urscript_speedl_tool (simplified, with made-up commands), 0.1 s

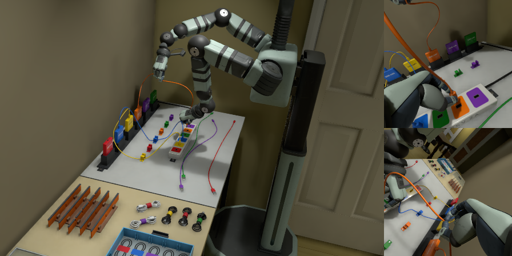R -82 684 1751, 0 100 0, -26 0 -97, 0, tips 14 33 91, 16 44 92, 5 38 53, -8 36 47. L 59 871 1720, 8 88 47, 99 0 -17, 0, tips 12 -30 104, 14 -46 106, 6 -38 54, -8 -36 48. Base. Camera 945, 4 46 89, 100 -10 0

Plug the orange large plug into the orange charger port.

right: speedl(in_tool([0.000, 0.000, 0.000, 0.00, 0.00, 0.00]), a=5)
right: rq_move(255)
right: set_thumb([0.000, 0.000, 0.000])
right: set_index([0.000, 0.000, 0.000])
right: set_middle([0.000, 0.000, 0.000])
right: set_ring([0.000, 0.000, 0.000])
left: speedl(in_tool([-0.030, 0.029, 0.040, 0.10, 0.02, 0.05]), a=5)
left: rq_move(255)
left: set_thumb([0.000, 0.000, 0.000])
left: set_index([0.000, 0.000, 0.000])
left: set_middle([0.000, 0.000, 0.000])
left: set_ring([0.000, 0.000, 0.000])
set_base([0.000, 0.000, 0.00])
